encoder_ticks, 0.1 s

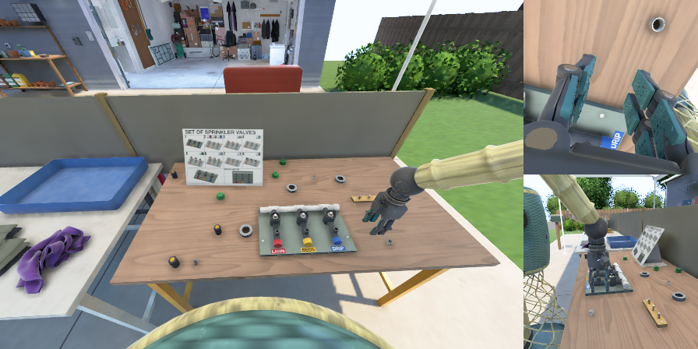R joints 158 46 -8 130 -71 -39 124, 512 -436 80, 1 1 -100, -100 -5 -1, 44. Torso joints 608. Base. Head 0 41. Camera 134 -1 665, 76 -1 -65, -1 -100 0
3846,2571,1955,3523,1236,1603,3454,44,608,0,0,2048,2043,2513

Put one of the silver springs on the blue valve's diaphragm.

3879,2596,1881,3517,1212,1610,3414,44,609,0,0,2048,2043,2513
